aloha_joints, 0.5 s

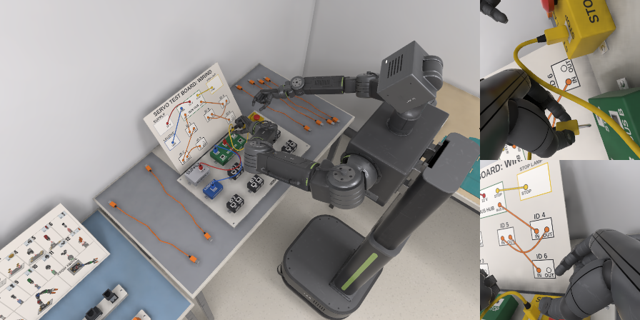R joints 45 34 -62 64 127 -21 -7, 634 -111 895, 3 87 -50, 100 -3 2, 18, tips 13 18 104, 13 61 105, 6 37 62, -8 34 55, -18 33 50. L joints 71 8 -118 69 0 -60 49, 642 38 862, 64 56 -53, -67 74 -2, 2, tips 11 -28 104, 15 -47 106, 6 -38 53, -8 -36 47, -18 -35 43. Torso joints 789. Base. Camera -21 725 2067, 37 -40 -84, -75 -66 -2
[1.234, 0.140, -2.058, 1.210, 0.007, -1.049, 0.853, 0.03, 0.011, -0.028, 0.104, 0.015, -0.047, 0.106, 0.006, -0.038, 0.053, -0.008, -0.036, 0.047, -0.018, -0.035, 0.043, 0.781, 0.598, -1.085, 1.117, 2.217, -0.374, -0.120, 0.22, 0.013, 0.018, 0.104, 0.013, 0.061, 0.105, 0.006, 0.037, 0.062, -0.008, 0.034, 0.055, -0.018, 0.033, 0.050, 0.789, 0.000, 0.000, 0.000]

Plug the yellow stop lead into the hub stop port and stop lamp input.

[1.195, 0.136, -2.021, 1.185, -0.043, -1.066, 0.817, 0.00, 0.015, -0.047, 0.096, 0.017, -0.026, 0.096, 0.006, -0.038, 0.052, -0.008, -0.036, 0.047, -0.018, -0.035, 0.043, 0.639, 0.501, -0.854, 1.016, 2.346, -0.461, -0.312, 0.23, 0.013, 0.017, 0.104, 0.013, 0.061, 0.105, 0.005, 0.037, 0.062, -0.008, 0.034, 0.055, -0.018, 0.033, 0.050, 0.789, 0.000, 0.000, 0.000]
